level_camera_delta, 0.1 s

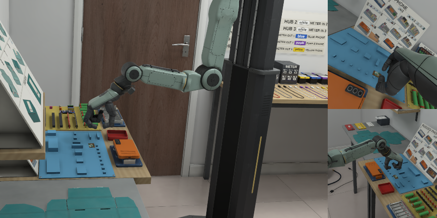R -202 633 1745, 3 100 -7, -98 2 -20, 9, tips 22 35 128, 24 74 131, 8 52 90, -13 49 80. Camera 705, 3 29 96, 100 -9 0

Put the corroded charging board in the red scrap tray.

R493501505499501500494t500503500i500497499m501500499r500500500
